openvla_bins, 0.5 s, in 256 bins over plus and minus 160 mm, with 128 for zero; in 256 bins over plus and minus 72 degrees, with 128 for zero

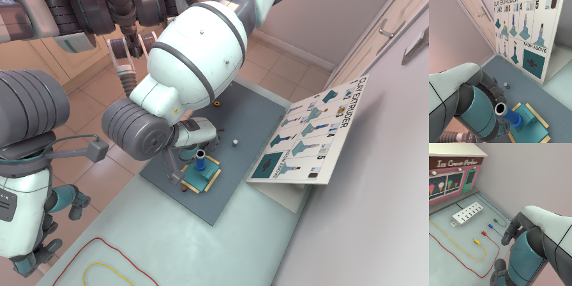R -274 161 383, -6 47 88, -38 81 -46, 18, tips 24 32 134, 26 85 135, 8 54 93. L -45 29 571, -6 48 88, -72 58 -37, 31, tips 21 -32 153, 34 -83 154, 9 -83 154. Camera 689, 6 -47 -88

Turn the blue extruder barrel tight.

128 128 128 128 128 128 38 128 128 128 128 128 128 128 128 128 129 128 128 128 128 127 66 128 128 128 128 128 128 128 128 128
